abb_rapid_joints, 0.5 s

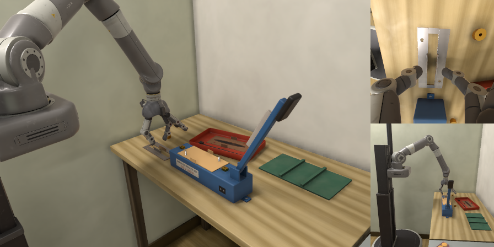R joints -33 57 -20 102 28 33 -15, 570 159 63, 0 0 -100, 100 -8 0, 40, tips 0 -33 176, 30 125 157, 0 30 178, -30 125 157. Torso joints 885. Base. Camera -112 -789 593, 61 69 -38, 72 -68 -8
MoveAbsJ [-33.2,56.9,-19.8,101.5,28.5,32.6,-15.0], vmax, fine, tool0;
g_MoveTo 39.6;
Set_thumb [0.0,-32.5,176.0];
Set_index [30.3,124.7,156.7];
Set_middle [0.0,30.4,178.4];
Set_ring [-30.3,125.1,156.6];
Set_torso [885.0];
Set_base [0.0,0.0,0.0];

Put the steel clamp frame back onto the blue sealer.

MoveAbsJ [-31.7,60.2,-18.0,99.9,30.1,30.0,-15.2], vmax, fine, tool0;
g_MoveTo 27.9;
Set_thumb [0.0,-29.5,174.9];
Set_index [30.3,124.6,157.8];
Set_middle [0.0,25.1,177.2];
Set_ring [-30.3,124.1,156.7];
